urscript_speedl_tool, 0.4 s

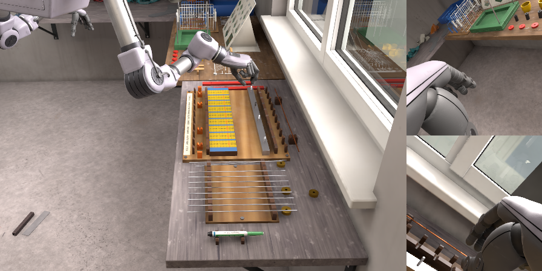R 155 584 1297, 36 93 1, 93 -36 1, 16, tips 15 31 124, 22 62 125, 5 62 126, -11 40 66, -27 37 60. L -590 552 1826, 0 100 0, -49 0 -87, 96, tips 15 12 123, 26 -105 124, 5 -106 125, -16 -106 122, -40 -102 103. Base. Camera 743, -1 53 85, 100 1 0

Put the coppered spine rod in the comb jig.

speedl(in_tool([-0.002, 0.019, 0.028, 0.00, 0.00, 0.00]), a=5) # right
rq_move(211) # right
set_thumb([0.000, 0.000, 0.000]) # right
set_index([0.000, 0.000, 0.000]) # right
set_middle([0.000, 0.000, 0.000]) # right
set_ring([0.000, 0.000, 0.000]) # right
set_little([0.000, 0.000, 0.000]) # right
speedl(in_tool([0.000, 0.000, 0.000, 0.00, 0.00, 0.00]), a=5) # left
rq_move(0) # left
set_thumb([0.000, 0.000, 0.000]) # left
set_index([0.000, 0.000, 0.000]) # left
set_middle([0.000, 0.000, 0.000]) # left
set_ring([0.000, 0.000, 0.000]) # left
set_little([0.000, 0.000, 0.000]) # left
set_base([0.000, 0.000, 0.000])
